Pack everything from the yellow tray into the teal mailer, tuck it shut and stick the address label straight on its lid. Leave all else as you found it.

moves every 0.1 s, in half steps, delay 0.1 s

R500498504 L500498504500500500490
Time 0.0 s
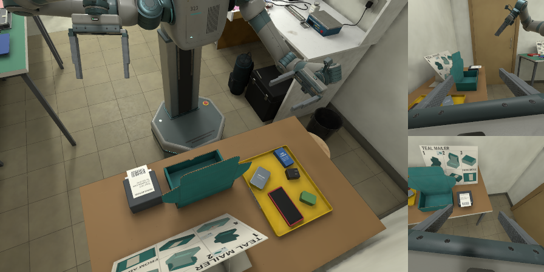C555 R431628389506573432401499490128e351607460 L586661412412507453452493588128e627699515

L500484510502498496500
L501464520506492490481
L501436532509486480500
L502412546513482473484
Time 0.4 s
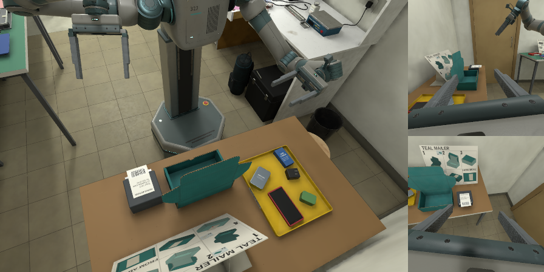C555 R431628389506573432401499490128e351607460 L586658414414511451450493586101e628698516

L502396554515480469500
L502390558517478467484
L502390558517478465500
L504390558519478465491e568366491
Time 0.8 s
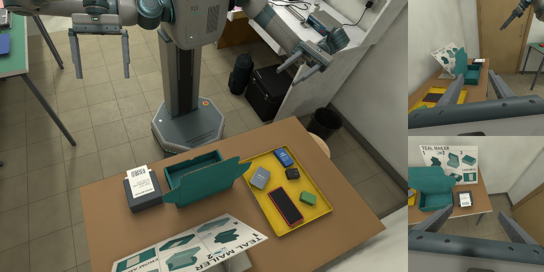C555 R431628389506573432401499490128e351607460 L586642421423529443440495580069e640685519

R500498502 L504402552515480471500e558370496
L502420542511486478500e557368516
L501440532509490482500e566344557
L503460522505492488500e557362568
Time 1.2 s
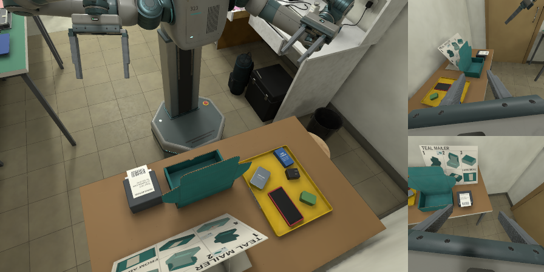C555 R431628389506573432401499490128e351607460 L586627429435545439431499573060e651664520

L505476516e536408555
Le515460529
hold
hold
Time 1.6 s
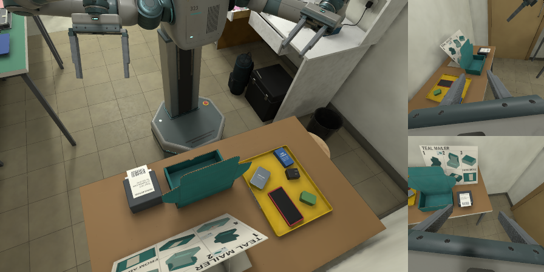C555 R431628389506573432401499490128e351607460 L586623431439549438429500570060e658646528

L500500502
B500498499
B501489496
B502475490
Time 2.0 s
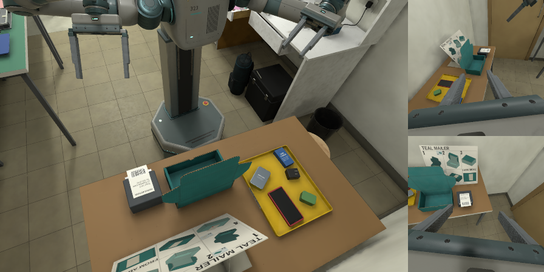C555 R431628389506573432401499490128e351607460 L586624430439549438429500571060e658646529

B504460484
B505449479
B505442476
B505441476
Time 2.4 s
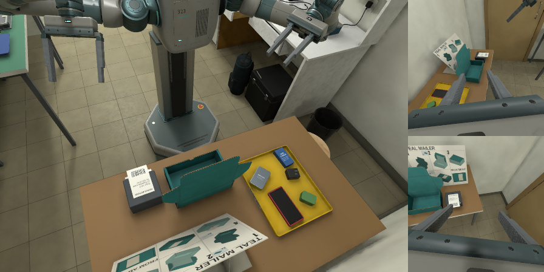C555 R409628382503573432400499495128e336607458 L566624415435549442433500574060e645646513

B504446478
B503456482
B502470487
L510498508500500502500 B502485493
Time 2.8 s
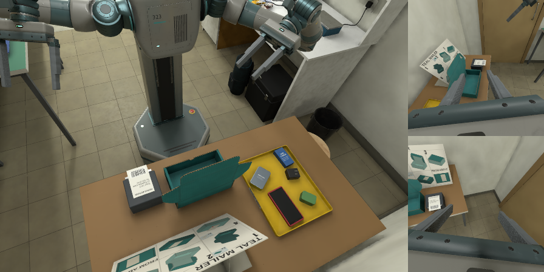C555 R381629375499573432400500501128e312607455 L540624399432550446437501578060e624646491

hold
hold
hold
hold
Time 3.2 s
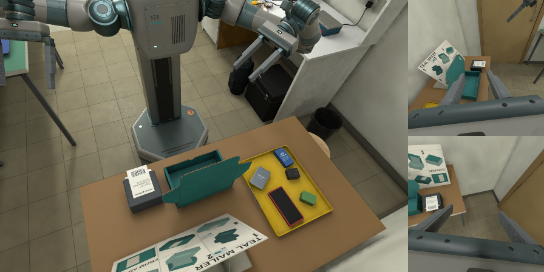C555 R380628375498573432400499502128e308607454 L539624398431549446438500578060e621646488

hold
hold
hold
hold
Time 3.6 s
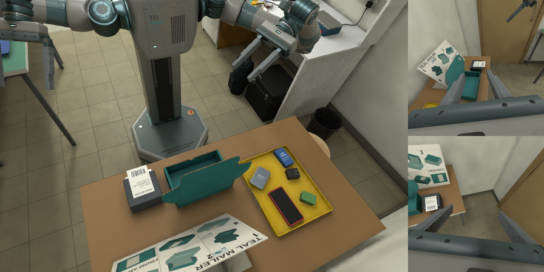C555 R379628375498573432400499502128e308607455 L538624398432549446438500579060e621646487

R502500504 L502500504
R500506504e500510496 L500506504e500510498
R498518502e500520496 L498518502e500520498
R498532502e500536496 L500532502e500536498
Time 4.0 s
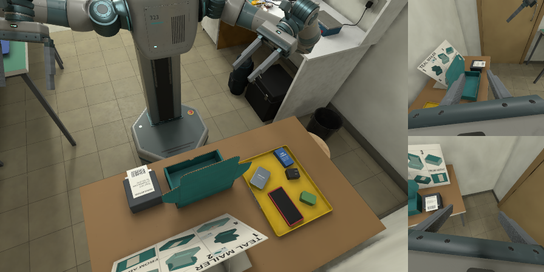C555 R379629375498573432400499502128e308607455 L538624398432549446438500579060e621646487

R500546502e500546498 L500546502e500548500
R500560502e500554500 L500560502e500560502
R500564502e500556502 L500566502e500562504
R500562504e500558500 L500562504e500562502
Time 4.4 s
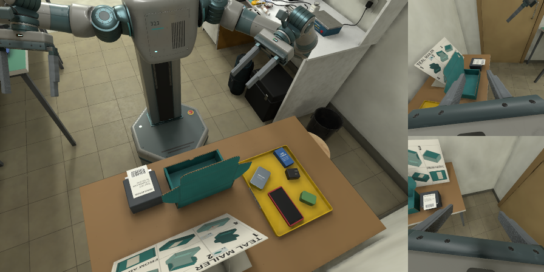C555 R379637375498573432400499502128e308613455 L538632398432549446438500579060e621653487

R500556504e500558498 L500558504e500560500
R500554504e500558496 L500556504e500558498
R500556502e500558496 L500556502e500558498
R500556502e500558496 L500556502e500558498
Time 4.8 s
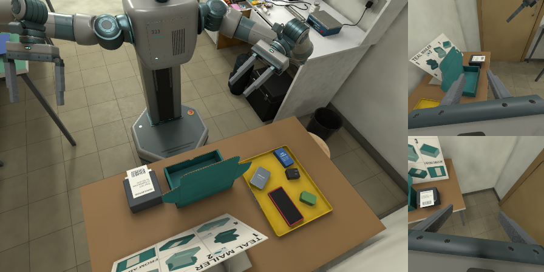C555 R379647375498573432400499502128e308623456 L538642398432549446438500579060e621662488

R500558502e500558496 L500556502e500560498
R500554502e500558496 L500554502e500558498
R500556502e500560496 L500556502e500560498
R500556502e500560494 L500556502e500560498
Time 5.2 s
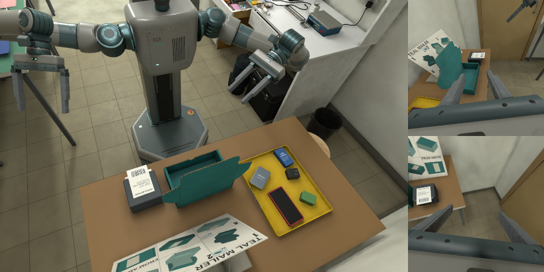C555 R379656375498573432400499502128e308632456 L538651398432549446438500579060e621672487

R500554502e500558496 L500556502e500558500
R500554502e500558496 L500556502e500558500
R500554504e500558496 L500554504e500556498
R500556504e500558496 L502556504e500558500
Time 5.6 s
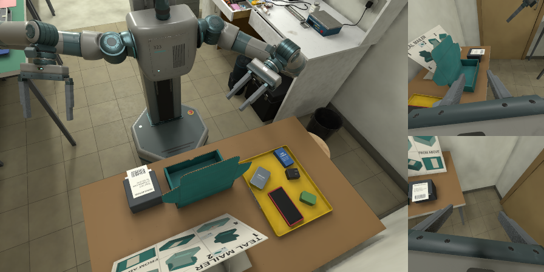C555 R379665375498573432400499502128e308641456 L538660398432549446438500579060e621681487

R500552504e500556496 L502552502e500556498
R500548502e502556494 L500548502e500554496
R500540502e502554490 L500540502e500548492
R500528502e502542490 L500528502e500534494
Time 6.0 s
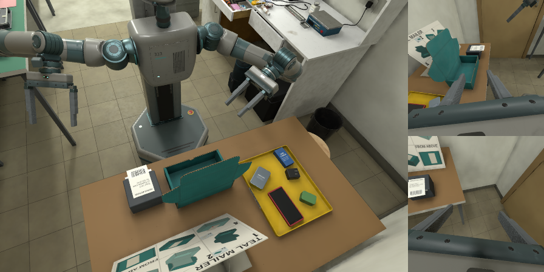C555 R379674375498573432400499502128e308650456 L538669398432549446438500579060e621690487

Le498520494
hold
hold
hold
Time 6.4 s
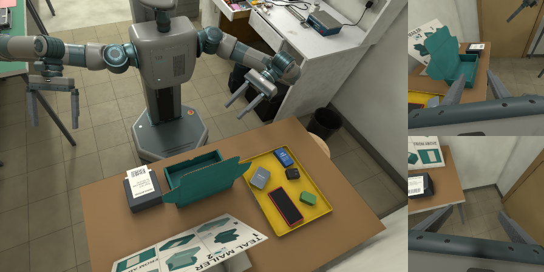C555 R379676375498573432400499502128e308655455 L538671398432549446438500579060e621694487

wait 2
L519500475494492494505
L542498442488484489500
L566498407479474483500
L583496384475468481503
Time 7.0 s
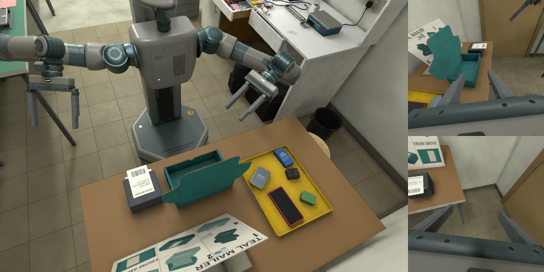C555 R379676375498573432400499502128e308655455 L541672395434549443436503577065e621694486

L593496374473464477500
L599496370471462477503
L599494368471460475500
L599490368471460475503
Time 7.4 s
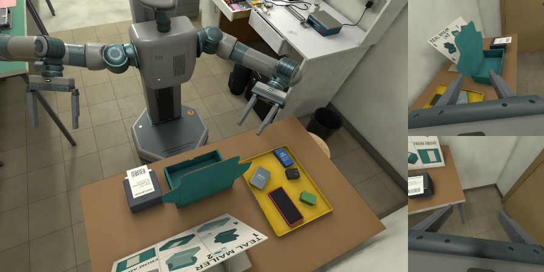C555 R379676375498573432400499502128e308655455 L554671376451547427425520563071e619693482

L595480370475458479500
L589466374481456483503
L581450379492454490500e438500392
L573442387502452498500e406510360
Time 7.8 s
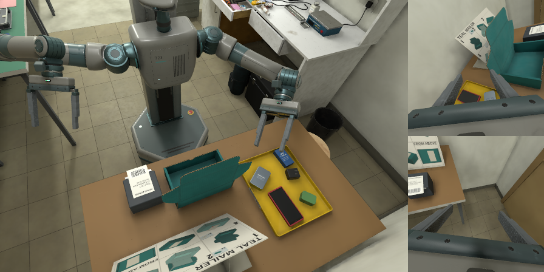C555 R379676375498573432400499502128e308655455 L569669355474541413417537542077e616693475

L562460403510452508500e377534345
L553494424517450515504e364546354
L544534446519452519500e359564374
L538564462519452523500e357572394
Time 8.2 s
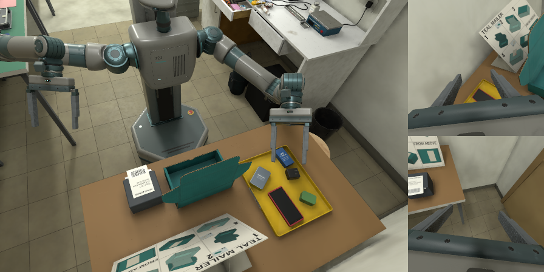C555 R379676375498573432400499502128e308655455 L580662338495544410409535522081e600696453

L533588475521452523500e360574414
L531600481521452523505e363568428
L529604483521454523500e365556438
L529606485521454523500e370544445
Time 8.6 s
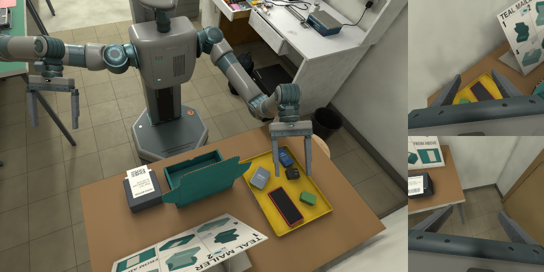C555 R379676375498573432400499502128e308655455 L586673332510554416402521501086e579707437

L527608485521454523500e372530449
L527608487521454523504e372518453
L525608487521454523500e374504455
L523604487521456523500e378488459
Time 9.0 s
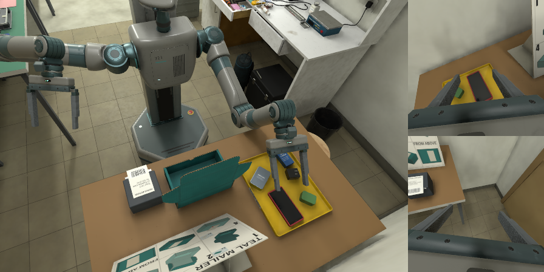C555 R379676375498573432400499502128e308655455 L590690329521564427402509480090e559712429

L520592489519460519500e392478464
L516576491517468515500e411468470
L508550496510478510500e439476480
L504528500
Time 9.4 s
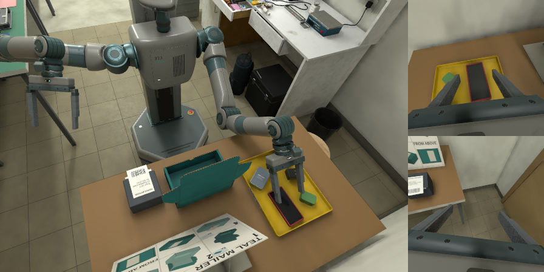C555 R379676375498573432400499502128e308655455 L594705327527574439408501460090e542710423

hold
hold
hold
hold
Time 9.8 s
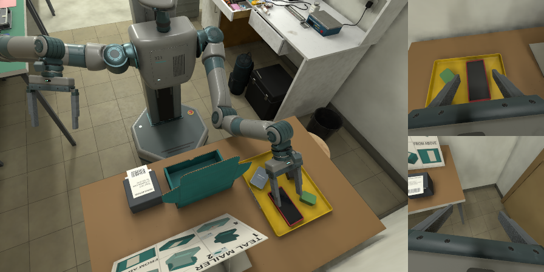C555 R379676375498573432400499502128e308655455 L594709326529576442411500455090e538709422

hold
hold
L502496504
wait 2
L504516498500500500496
L506536492502500500495
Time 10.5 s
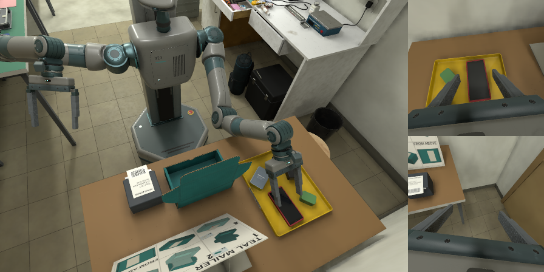C555 R379676375498573432400499502128e308655455 L594709326529576442411500455089e538708422

L508550490
L510548490
L508544490
L506538492e492514504
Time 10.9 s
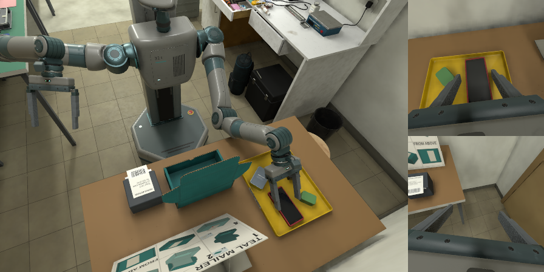C555 R379676375498573432400499502128e308655455 L595716324529577443411500455085e538710422

L504526494
L502514498
hold
L502500502498500500473
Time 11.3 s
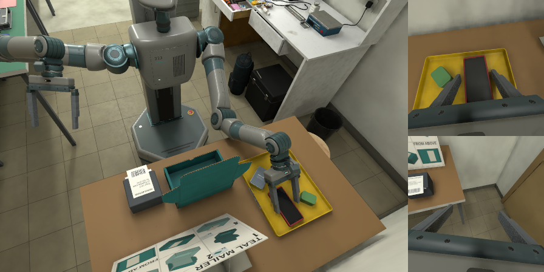C555 R379676375498573432400499502128e308655455 L596720323529577443411500455085e537712423

hold
L500498502
hold
hold
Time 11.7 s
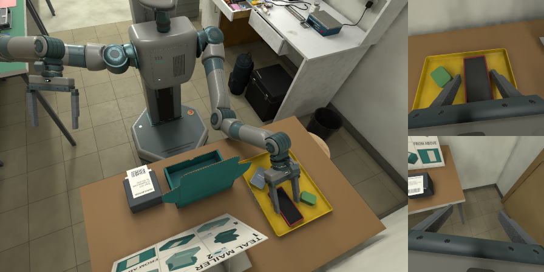C555 R379676375498573432400499502128e308655455 L596720323529576442411500455085e537713423

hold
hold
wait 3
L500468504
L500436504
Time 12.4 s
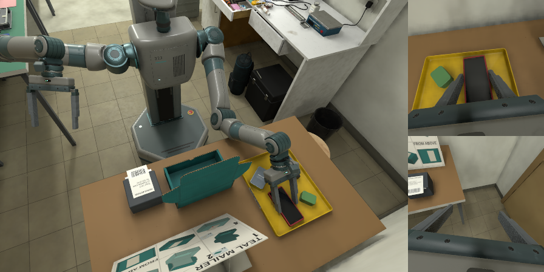C555 R379676375498573432400499502128e308655455 L596720323529576442411500455070e537713423

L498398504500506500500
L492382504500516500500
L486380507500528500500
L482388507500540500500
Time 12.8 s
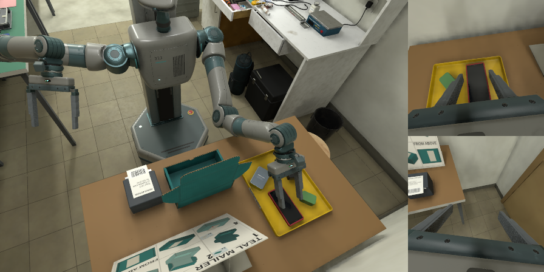C555 R379676375498573432400499502128e308655455 L595706323526576441409500459071e538705421

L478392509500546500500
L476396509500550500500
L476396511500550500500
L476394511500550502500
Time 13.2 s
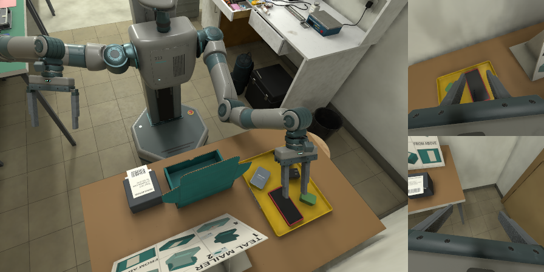C555 R379676375498573432400499502128e308655455 L592689324512577437402501483058e543693419

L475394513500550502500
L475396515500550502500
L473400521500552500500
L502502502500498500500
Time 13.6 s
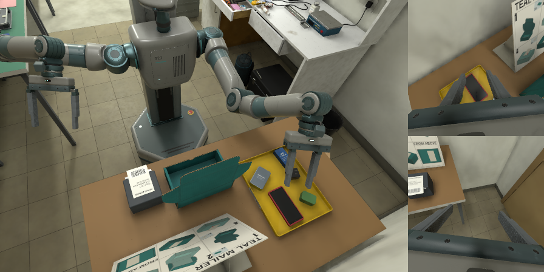C555 R379676375498573432400499502128e308655455 L588673326494577437401500510058e550677419

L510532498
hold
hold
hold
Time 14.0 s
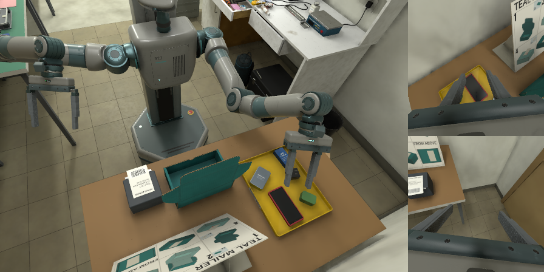C555 R379677374498573432400499502128e308655455 L588675325496577436400500507058e550676420

L506518506500490500505
L508540504500482500513
L512568504500470500500
L516584503498462500508
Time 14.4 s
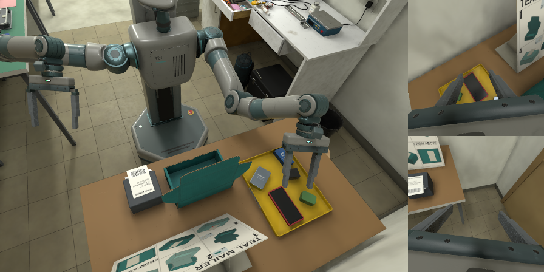C555 R379676375498573432400499502128e308655455 L589679325500577436400500500071e549680419

L518594505498456500500
L520598507498454500508
L520598507500454500500
L520596507500456500504
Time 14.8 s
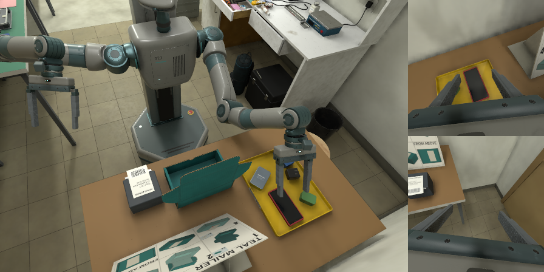C555 R379676375498573432400499502128e308655455 L592694326515576437403500477087e542694419

L516582507500462500500
L514566507500468500500
L508540506
L504522504
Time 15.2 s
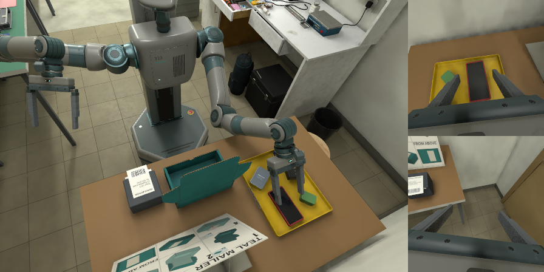C555 R379676375498573432400499502128e308655455 L594707327527577442409499458091e536705420

L502506504
hold
hold
hold
L504520496500500500495e508510504
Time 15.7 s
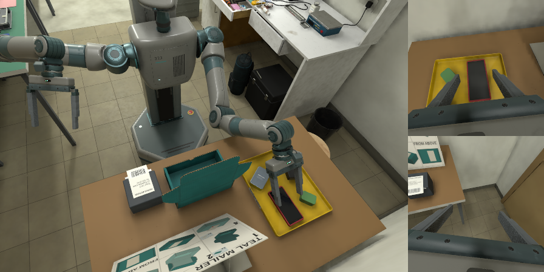C555 R379676375498573432400499502128e308655455 L594709327528577442411500455091e535707421

L508538490500502500494
L509552488
L507550488
L506544490
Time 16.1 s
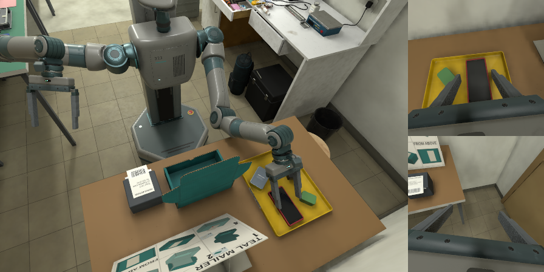C555 R379676375498573432400499502128e308655455 L596714325528577443410500456085e536709421

L504540492
L504528494
hold
hold
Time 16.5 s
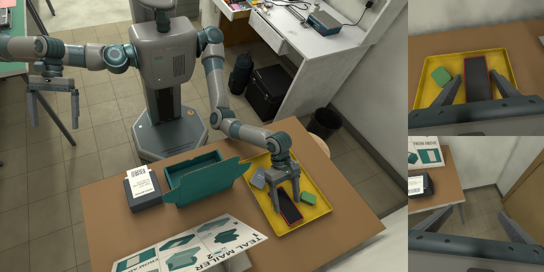C555 R379676375498573432400499502128e308655455 L596721323528577442410500456085e536712422

L502498502500500498473
hold
hold
hold
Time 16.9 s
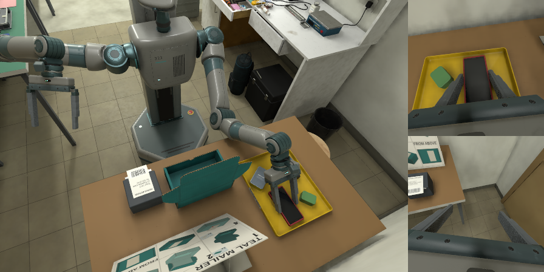C555 R379676375498573432400499502128e308655455 L596721323528577442410500456070e536712422

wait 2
L500468504
L498438508498502500500
L495418520492510498500
L489422536484520499500
L486440549478530497500e497542514
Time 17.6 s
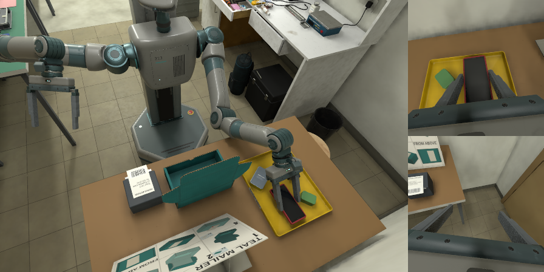C555 R379676375498573432400499502128e308655455 L596714324528576441410500457070e536709422

L484456557474536495500
L483466563472540493500
L479470567470542493500
L477472567470542493500
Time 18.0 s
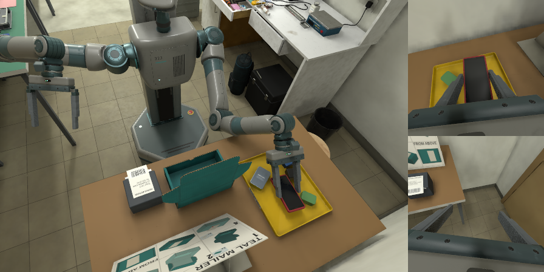C555 R379676375498573432400499502128e308655455 L593706332518567428403498474070e535717424

L471474569470542495500e509554528
L461474578476542497500e529558535
L448474592482544497500e550558540
L430476605488546498500e556556542
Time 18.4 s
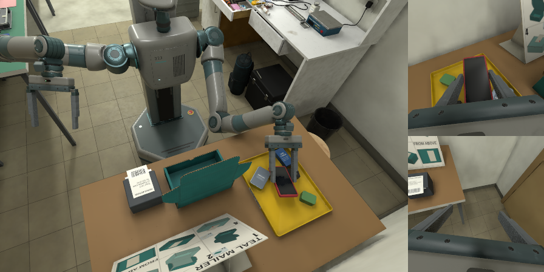C555 R379676375498573432400499502128e308655455 L589702342502554416400499497070e536726428

L415476616494548500500e568554547
L405478620496548500500e603558568
L399482622500550500500e632558587
L395486618500552500500e636548590
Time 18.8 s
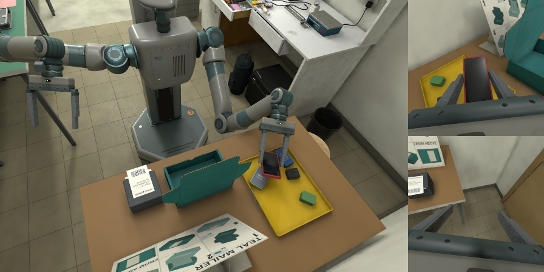C555 R379676375498573432400499502128e308655455 L576698359483549415402501520070e546735436

L388490611502554502500e615532579
L386492593502554502500e578516555
L383492569502554502500e556504536
L386496541508552496500e551484518
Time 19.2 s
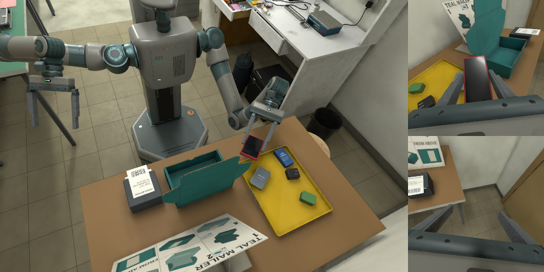C555 R379676375498573432400499502128e308655455 L559696376461549422411501546070e565741449

L388500513512548490500e556464506
L393506482515546483500e562438491
L394510456517544479500e563418481
L397514434517542479500e555398468
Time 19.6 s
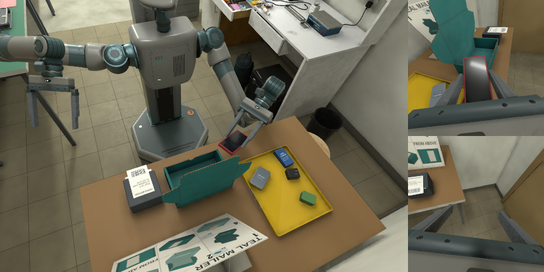C555 R379676375498573432400499502128e308655455 L541696379444555438427502568070e573737451

L400516416517540479500e538386454
L406518406517536479500e499386434
L410516404515536479500e473384423
L420514413513530481500e461392428
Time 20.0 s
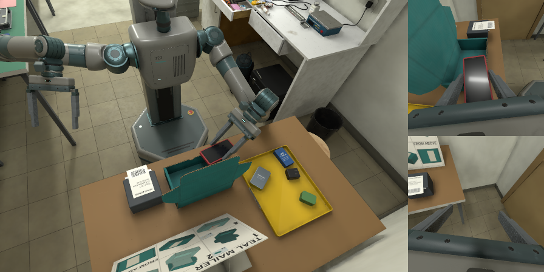C555 R379676375498573432400499502128e308655455 L525698367440568458445502583070e579720444

L433510429509526484500e457406438
L458504454506516490500
hold
hold
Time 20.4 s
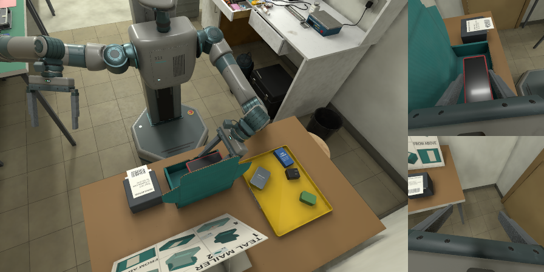C555 R379676375498573432400499502128e308655455 L513701354441576473459500591070e573705433

hold
hold
hold
L500522502
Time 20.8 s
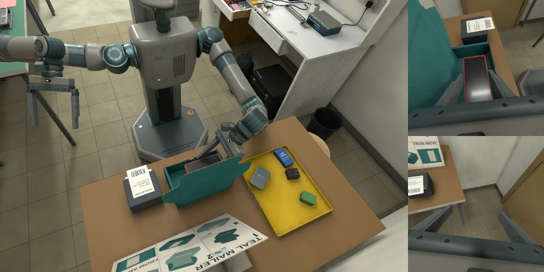C555 R379676375498573432400499502128e308655455 L512701353441577474460500592070e572704432

L502546502500498500500
L502572502
L502580502
L500574502
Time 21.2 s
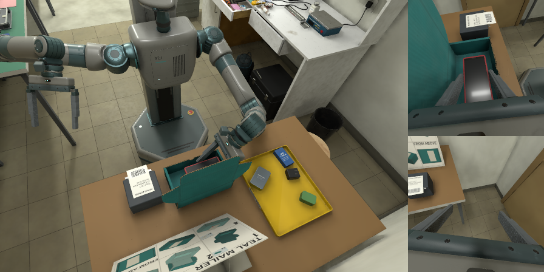C555 R379676375498573432400499502128e308655455 L513709353441577474459500591070e573708434

L500560504
L500546504
L502534502500500500514
L500522502500500500507
